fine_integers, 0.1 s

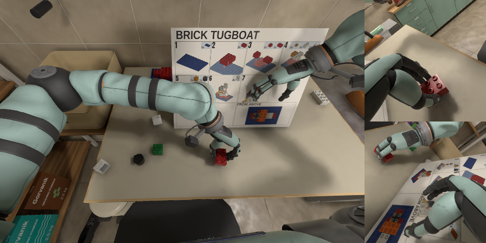R 398 -300 1030, 0 0 -100, 17 99 0, 64, tips 12 0 105, 17 78 106, 3 77 106. L 268 -147 936, -25 5 -97, 22 98 -1, 27, tips 13 -18 104, 18 -57 105, 3 -58 105. Base. Camera 146 -11 1334, 54 -7 -84, -11 -99 1
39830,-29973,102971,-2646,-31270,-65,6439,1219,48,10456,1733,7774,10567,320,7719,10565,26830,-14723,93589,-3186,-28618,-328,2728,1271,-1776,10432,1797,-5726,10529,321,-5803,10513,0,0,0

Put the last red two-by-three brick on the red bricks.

39805,-29961,102985,-2646,-31274,-53,6450,1227,40,10459,1729,7794,10564,324,7738,10566,27699,-11385,95853,-1477,-28652,264,1228,1445,-3421,10063,1697,-4626,10229,321,-5203,10313,0,0,0
